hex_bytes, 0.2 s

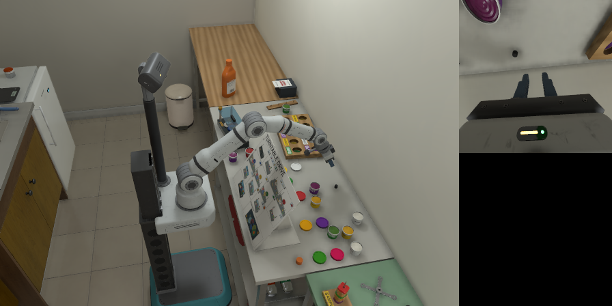R 560 1327 1392, 48 87 8, -17 0 99, 27. Base. Camera 1462, 1 67 74, 100 -1 0

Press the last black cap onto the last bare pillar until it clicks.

80663F9BB7FE7F3808C09800800800
